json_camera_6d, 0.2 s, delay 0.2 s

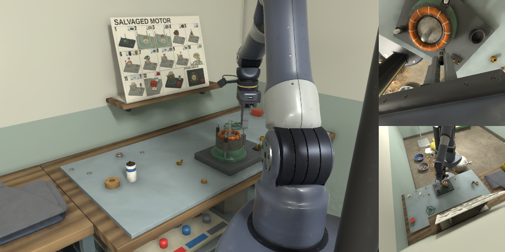R 188 -9 1071, -1 93 36, -2 -36 93, 11. Base. Camera 514, 0 -94 -35
{"arm": {"position": [0.188, -0.009, 1.071], "rotation": [-1.000, 0.000, -0.026, -0.025, -0.357, 0.934], "gripper": 0.011}, "base": [0.000, 0.000, 0.000]}

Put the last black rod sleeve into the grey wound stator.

{"arm": {"position": [0.188, 0.015, 1.080], "rotation": [-1.000, 0.000, -0.026, -0.025, -0.357, 0.934], "gripper": 0.000}, "base": [0.000, 0.000, 0.000]}
